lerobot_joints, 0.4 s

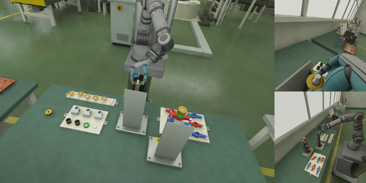R joints -5 15 17 101 123 -61 -42, 546 44 302, 46 6 -88, 17 -99 2, 21, tips 13 15 104, 12 60 105, 6 37 57. Torso joints 536. Base. Camera 1080 92 721, -75 -6 -66, -17 98 10
{"j1.pos": -5.0, "j2.pos": 15.1, "j3.pos": 17.2, "j4.pos": 100.7, "j5.pos": 123.0, "j6.pos": -60.9, "j7.pos": -41.6, "grip.pos": 26, "thumb_x.pos": 12.6, "thumb_y.pos": 15.2, "thumb_z.pos": 104.2, "index_x.pos": 12.2, "index_y.pos": 59.8, "index_z.pos": 105.4, "middle_x.pos": 5.5, "middle_y.pos": 37.0, "middle_z.pos": 57.2, "t1.pos": 536.2, "forward.pos": 0.0, "left.pos": 0.0, "turn_left.pos": 0.0}

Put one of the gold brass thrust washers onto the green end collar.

{"j1.pos": -5.3, "j2.pos": 15.8, "j3.pos": 17.1, "j4.pos": 101.5, "j5.pos": 122.2, "j6.pos": -60.3, "j7.pos": -40.1, "grip.pos": 17, "thumb_x.pos": 12.8, "thumb_y.pos": 20.1, "thumb_z.pos": 103.7, "index_x.pos": 12.7, "index_y.pos": 55.1, "index_z.pos": 104.7, "middle_x.pos": 5.5, "middle_y.pos": 37.0, "middle_z.pos": 58.0, "t1.pos": 536.2, "forward.pos": 0.0, "left.pos": 0.1, "turn_left.pos": 0.0}
